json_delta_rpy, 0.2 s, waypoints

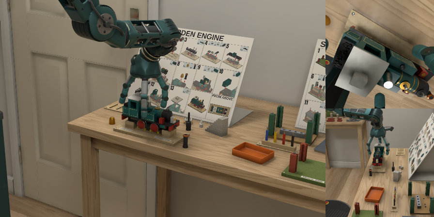R 508 50 890, 0 0 -100, 20 -98 0, 121, tips 0 -87 152, 53 31 156, -50 29 156. Base. Camera -600 -1058 1433, 69 64 -33, 69 -73 2

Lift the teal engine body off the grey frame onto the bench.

{"arm": {"position": {"x": -0.3, "y": -0.3, "z": -14.0}, "rotation": {"roll": 0.0, "pitch": -0.2, "yaw": 0.0}, "grip": 0.78, "thumb": {"thumb_x": 0.0, "thumb_y": 0.7, "thumb_z": 0.1}, "index": {"index_x": -3.8, "index_y": -2.5, "index_z": -1.5}, "middle": {"middle_x": 4.4, "middle_y": -2.8, "middle_z": -1.7}}, "base": {"forward": 0.6, "left": 0.0, "turn_left": 0.0}}
